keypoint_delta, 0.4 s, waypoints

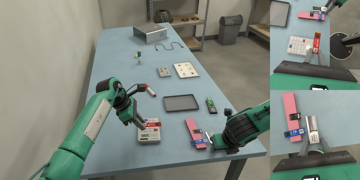R 285 666 469, -4 94 34, 100 1 9, 43. L -18 557 521, 49 87 -2, -2 -1 -100, 21. Camera 682, -5 59 80, 100 8 0

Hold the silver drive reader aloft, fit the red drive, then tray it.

R499504498499491521499490521 L500500500500500521499500479
